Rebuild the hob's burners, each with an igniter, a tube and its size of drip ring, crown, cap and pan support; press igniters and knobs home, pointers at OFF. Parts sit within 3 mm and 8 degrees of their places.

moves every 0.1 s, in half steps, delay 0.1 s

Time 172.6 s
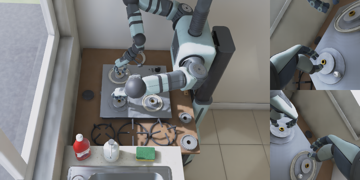C554 R494814506500600500402500479014t512526605i520552605m505553606r492534555e506722557 L495830470495600500597504477025t513479604i520442605m505441605r492466555e513731417

L509496498 B470503549
B463504561
B460504567
B460504567
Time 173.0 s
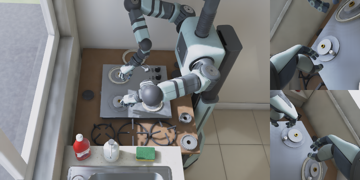C554 R506814492500600500406500466014t512526605i520552605m505553606r492534555e511721543 L511830456496600499599504490025t513479604i520442605m505441605r492466555e536731407

B464503560
B470502550
B479502535
B490501518
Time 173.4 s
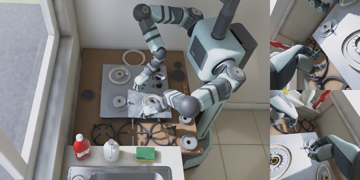C554 R525813475500600500413500450014t512526605i520552605m505553606r492534555e520722527 L536830440495600499600505508025t513479604i520442605m505441605r492466555e569731397

hold
hold
hold
hold
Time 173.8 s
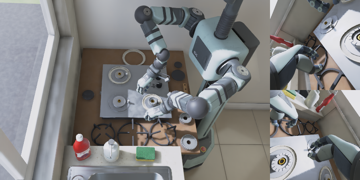C554 R527814473500600500415500447014t512526605i520552605m505553606r492534555e521722525 L539830439496600498599504511025t513479604i520442605m505441605r492466555e575731396

hold
hold
hold
hold
